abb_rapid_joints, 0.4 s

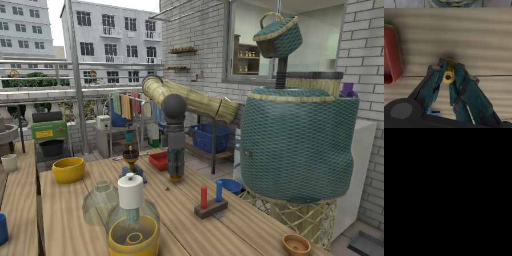R joints 111 26 83 119 108 83 -86, 553 61 45, -1 1 -100, 7 100 0, 17. Torso joints 426. Camera 776 768 390, -36 -90 -25, -93 37 0
MoveAbsJ [110.8,26.1,83.1,118.7,108.1,83.1,-85.7], vmax, fine, tool0;
g_MoveTo 17.5;
Set_torso [425.5];

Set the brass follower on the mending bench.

MoveAbsJ [110.0,26.1,82.2,119.1,106.8,82.2,-85.3], vmax, fine, tool0;
g_MoveTo 0.3;
